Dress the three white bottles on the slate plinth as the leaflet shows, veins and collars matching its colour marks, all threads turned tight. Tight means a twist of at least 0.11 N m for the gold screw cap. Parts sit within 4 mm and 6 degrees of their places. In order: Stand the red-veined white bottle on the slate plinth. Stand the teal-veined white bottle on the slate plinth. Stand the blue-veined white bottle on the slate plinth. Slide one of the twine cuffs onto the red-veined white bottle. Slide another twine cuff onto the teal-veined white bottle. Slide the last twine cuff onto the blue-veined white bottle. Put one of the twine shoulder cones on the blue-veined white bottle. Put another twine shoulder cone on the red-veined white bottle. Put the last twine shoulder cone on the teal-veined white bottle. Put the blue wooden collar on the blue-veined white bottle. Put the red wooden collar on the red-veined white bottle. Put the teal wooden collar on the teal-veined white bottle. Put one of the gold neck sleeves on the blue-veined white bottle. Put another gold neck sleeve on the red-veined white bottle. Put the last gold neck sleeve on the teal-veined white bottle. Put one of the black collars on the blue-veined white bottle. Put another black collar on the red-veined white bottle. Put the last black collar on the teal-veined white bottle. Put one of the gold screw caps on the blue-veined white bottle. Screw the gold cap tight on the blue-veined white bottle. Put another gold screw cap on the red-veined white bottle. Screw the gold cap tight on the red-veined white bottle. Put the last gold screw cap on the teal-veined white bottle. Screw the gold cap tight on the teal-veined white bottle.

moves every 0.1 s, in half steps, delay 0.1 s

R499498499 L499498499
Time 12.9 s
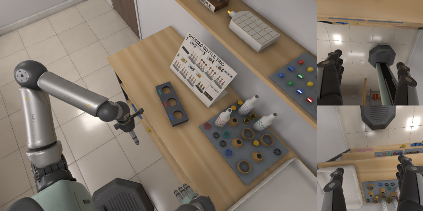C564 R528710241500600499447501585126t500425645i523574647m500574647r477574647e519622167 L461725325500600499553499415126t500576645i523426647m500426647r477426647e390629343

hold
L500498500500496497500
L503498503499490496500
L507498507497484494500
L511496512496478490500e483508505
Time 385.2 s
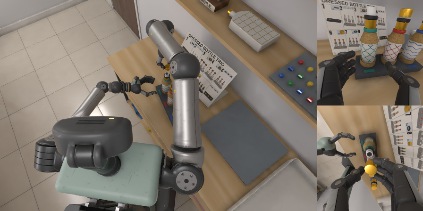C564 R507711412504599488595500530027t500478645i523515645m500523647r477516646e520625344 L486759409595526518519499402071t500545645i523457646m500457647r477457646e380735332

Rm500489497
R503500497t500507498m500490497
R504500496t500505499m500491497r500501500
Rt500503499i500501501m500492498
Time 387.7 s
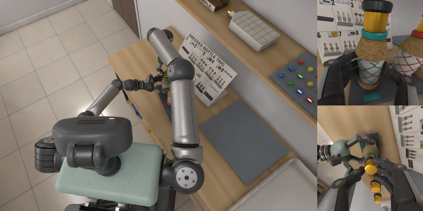C564 R505727414501599483598503519026t500479645i523514645m500523647r477514645e519640350 L506763415595526518518499402052t500536644i523467646m500466647r477467646e398733340

R506502495501602501500t500506498r500501500e554510500
R503502495501602501500t500505499i500501501m500491498r500501501e565506495
R502502493501604501500m500492498 L500498497
R502504493501602501500t500504499
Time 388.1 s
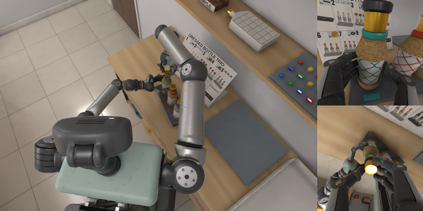C564 R506727414489599488584503447027t500479645i523514645m500523647r477515645e533642350 L506763415595526518518500402052t500536644i523467646m500466647r477467646e397733340

R502504493501604501500i500501500r500501500
R500504492500600503500t500503499m500493498
R499502493501602504500i500501500e552514486
R497502494501600501500t500504499m500493498e538502485
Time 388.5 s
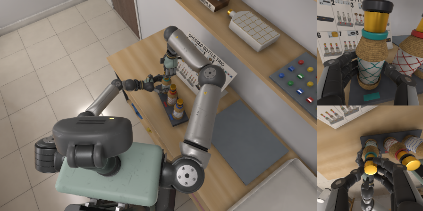C564 R507727414483599499523503403027t500478645i523515646m500523647r477516646e549647347 L506763415595526518518500402052t500536644i523467646m500466647r477467646e397733340

R496502493501602501500t500507498i500499500m500492498r500499500e526496487
R495502491501602501500t500510497i500498499m500491498e513490491
R496502493500602503500r500498499e502488496
R495502494500604503500e489488502
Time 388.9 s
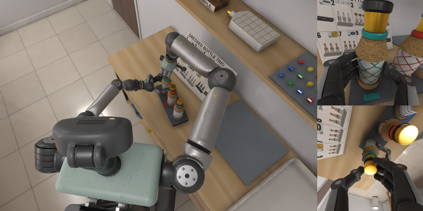C564 R507727414488599511450504413027t500478645i523515646m500522646r477515646e556645343 L506763415595526518518500402052t500536644i523467646m500466647r477467646e397733340

R495502494501604501500t500509498r500499500e477488507
R495502494500602500500e465482509
R495502494499600501500e454476512
R495502497501602501500t500507498i500501500m500492498r500501500e448480514
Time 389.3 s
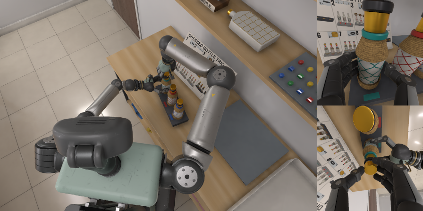C564 R507728413499598517403503474026t500479645i523514645m500522647r477514645e553642344 L506763415595526518518500402052t500536644i523467646m500466647r477467646e397733340

R495502497501602501500t500506498m500493498e441484515
R497502497499602501500t500505499i500502501e434488516
R496502498499602501500t500504499r500501501e431494516
R496500498500602500500e431502516
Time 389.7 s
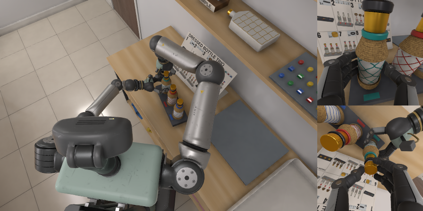C564 R506728413511599513413503550027t500479645i523515645m500523647r477515645e542637346 L506763415595526518518500402052t500536644i523467646m500466647r477467646e397733340

R499500499500602500500r500501500e430504514
R500500500500602500500e433510512
R500500500503602500500t500504499m500494499e436514512
R499500499503570500500t500502499m500497499
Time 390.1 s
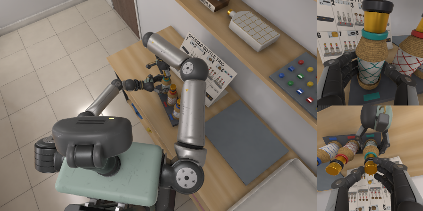C564 R506728413517599501474503596027t500478645i523516646m500523647r477516646e529637349 L506763415595526518518500402052t500536644i523467646m500466647r477467646e397733340

R500498497500530500500t500499500m500500501r500500501
Ri500501500m500501500r500501501
Rt500499500
Rt500499500i500502500m500501499r500502500
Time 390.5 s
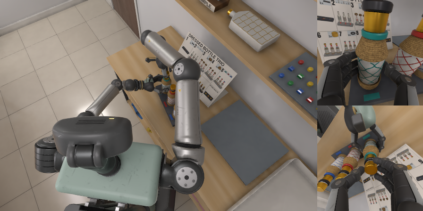C564 R506728413517599496505503600029t500478645i523516646m500525647r477516646e524639349 L506763415595526518518499402052t500536644i523467646m500466647r477467646e397733340

Rt500497500i500503500m500502500r500503500
Rt500494500i500507500m500505500r500507500
Rt500493500i500510500m500507500r500510500
Rm500504499
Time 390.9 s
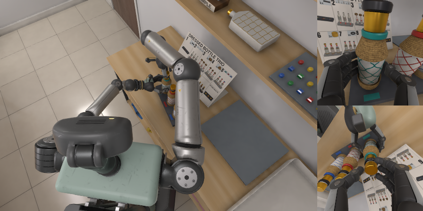C564 R506728413517599496505503600036t500474645i523521646m500528647r477521646e524639349 L506763415595526518519499402052t500536644i523467646m500466647r477467646e397733340

hold
Rm500498500
hold
Rm500498500
hold
Rm500499500
hold
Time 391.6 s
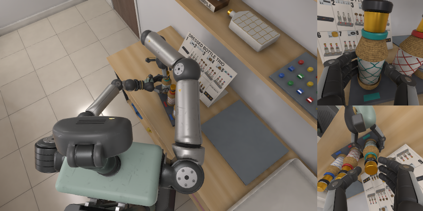C564 R506728413517599496505503600041t500470645i523527646m500529646r477528646e524639349 L506763415595526518519499402052t500536644i523467646m500466647r477467646e397733340

Ri500501500r500501500
R502500496501470504500
R502502496501428510500e543474488
R503502495499404514500
R503502495495398515500e546490488
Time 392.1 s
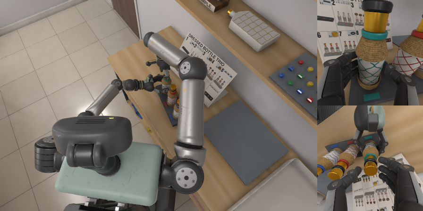C564 R506729414512599501470502595041t500470645i523528646m500528647r477529646e529636348 L506763415595526518519499402052t500536644i523467646m500466647r477467646e397733340

R503502497492398512500e533510498
R501502499491398511500
R501502499493398507500e504512504
R501498499497398503500e500514506
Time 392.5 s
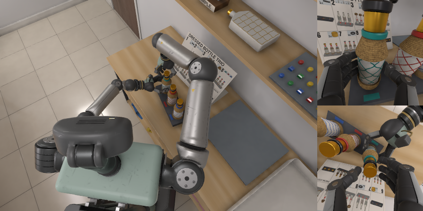C564 R506729414501600501411501546041t500470645i523528646m500528647r477529646e537635346 L506763415595526518518499402052t500536644i523467646m500466647r477467646e397733340

R500500497499398499500e497512505
R500498497499398499500
R500498497499400499500e491502502
R500498497499396499500e494508503
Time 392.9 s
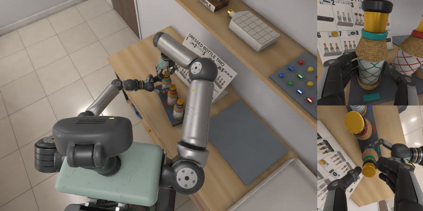C564 R506730414500600500404500471041t500470645i523528646m500528647r477529646e537635347 L506763415595526518519499402052t500536644i523467646m500466647r477467646e398733340

R500498497500400500500e496506504
R500498497501398499500e493502504
R500498497500396497500e494506503
R499498496499400499500e496510504
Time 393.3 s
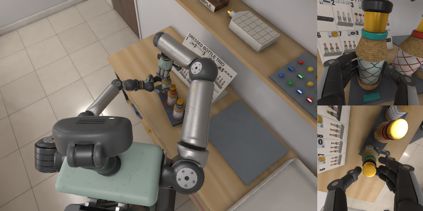C564 R506730414500600500452500412041t500470645i523528646m500528647r477529646e537635346 L506763415595526518519499402052t500536644i523467646m500466647r477467646e398733340

R499498496499398499500
R502500496499398499500e493502501
R500498497500396500500e498510504
R500498497500400500500e498508504
